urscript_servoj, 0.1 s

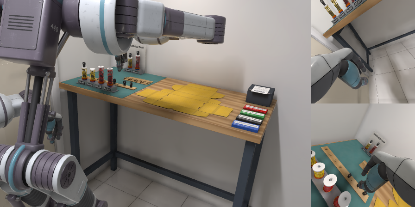R joints 106 40 -93 123 44 -81 84, 652 -31 965, 0 1 -100, 100 5 0, 9, tips 21 37 153, 24 79 155, 9 54 93. L joints -22 25 -17 141 -16 -58 36, 274 169 688, 0 0 -100, -100 0 0, 20, tips 22 -38 153, 30 -78 154, 6 -78 154. Torso joints 472. Base. Camera -753 -479 1333, 92 16 -36, 19 -98 6
servoj([1.8460, 0.6997, -1.6208, 2.1386, 0.7604, -1.4116, 1.4721]) # right
rq_move(236) # right
set_thumb([0.021, 0.037, 0.153]) # right
set_index([0.024, 0.079, 0.155]) # right
set_middle([0.009, 0.054, 0.093]) # right
servoj([-0.3840, 0.4417, -0.2936, 2.4548, -0.2848, -1.0184, 0.6260]) # left
rq_move(213) # left
set_thumb([0.022, -0.038, 0.153]) # left
set_index([0.030, -0.078, 0.154]) # left
set_middle([0.006, -0.078, 0.154]) # left
set_torso([0.472])
set_base([0.000, 0.000, 0.0000])

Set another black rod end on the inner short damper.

servoj([1.8318, 0.6933, -1.6303, 2.1314, 0.7415, -1.5112, 1.6066]) # right
rq_move(237) # right
set_thumb([0.021, 0.037, 0.154]) # right
set_index([0.023, 0.079, 0.155]) # right
servoj([-0.3853, 0.4413, -0.2942, 2.4500, -0.2852, -1.0156, 0.6270]) # left
rq_move(212) # left
set_index([0.030, -0.078, 0.155]) # left
set_middle([0.006, -0.079, 0.154]) # left
set_torso([0.474])
set_base([0.000, 0.000, -0.0001])
